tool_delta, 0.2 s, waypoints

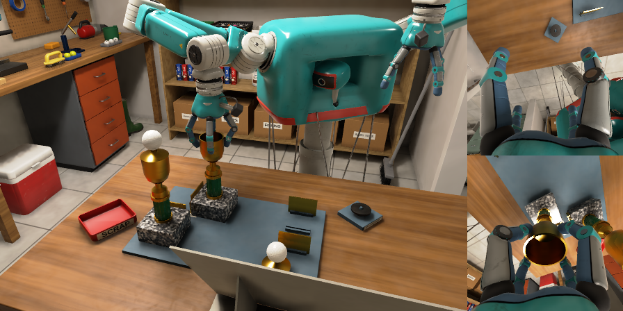R -60 377 753, -1 100 -1, -100 -1 0, 55, tips 0 -34 123, 35 0 123, 0 35 123, -34 0 123. L 398 238 768, 0 100 0, -96 0 -28, 126, tips 0 73 123, 73 0 123, 0 -73 123, -73 0 123. Camera 586, -1 48 88, 100 2 0

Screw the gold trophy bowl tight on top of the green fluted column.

R500501500500500555485t500504499i495499499m500493499r506499499 L500500500500500500500
